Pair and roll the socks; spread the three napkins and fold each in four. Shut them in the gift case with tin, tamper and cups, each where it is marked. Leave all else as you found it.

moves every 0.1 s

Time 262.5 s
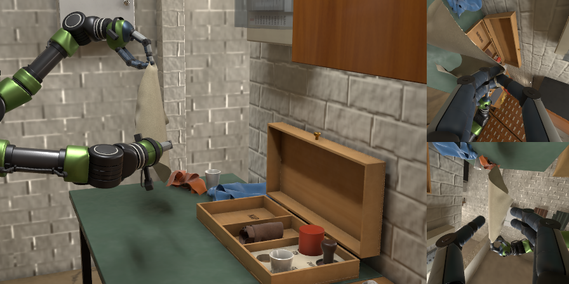C513 R461583584498518598404526493043t500469645i512529646m488530647e362558515 L457534639572564475561423479000t500504645i512496648m488495647e346562620

hold
hold
hold
hold
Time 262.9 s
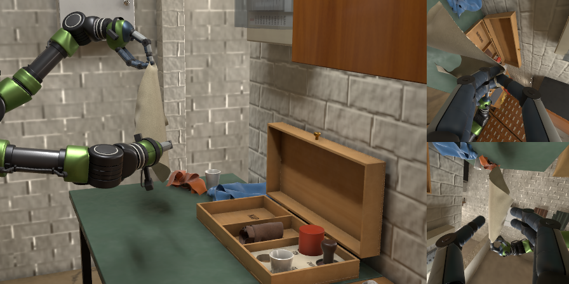C513 R461583584498518598404526493043t500469645i512529646m488530647e362558515 L457534639572564475561423479000t500504645i512496648m488495647e346562620

hold
hold
hold
hold
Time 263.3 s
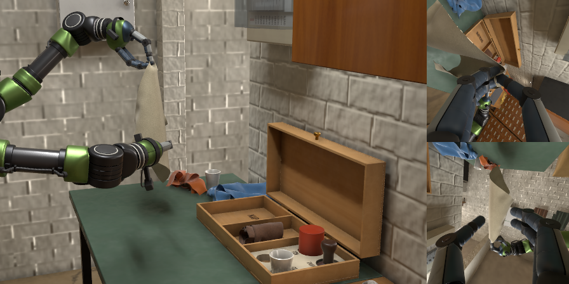C513 R461583584498518598404526493043t500469645i512529646m488530647e362558515 L457534639572564475561423479000t500504645i512496648m488495647e346562620

hold
hold
hold
hold
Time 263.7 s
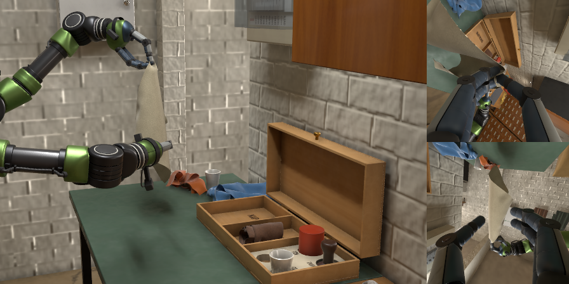C513 R461583584498518598404526493043t500469645i512529646m488530647e362558515 L457534639572564475561423479000t500504645i512496648m488495647e346562620

hold
L499499500504501499500
L499499500508502498500
L500500501514504497500
